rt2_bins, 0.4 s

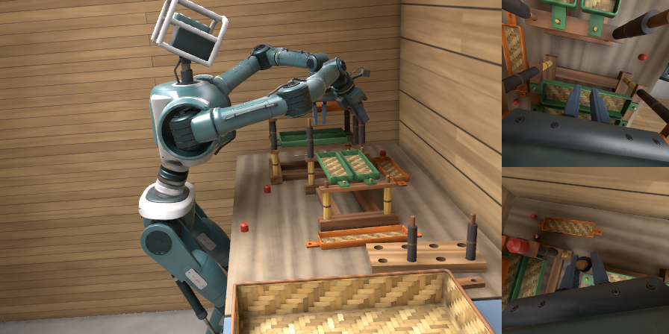R 595 79 1054, 47 23 -85, 43 -90 0, 21. L 461 177 1030, 0 0 -100, -100 0 0, 18. Base. Camera 272 -1648 1478, -4 95 -31, 100 1 -8

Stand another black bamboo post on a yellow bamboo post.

0 127 129 120 127 127 128 255 128 128 128 128 128 128 213 128 128 128
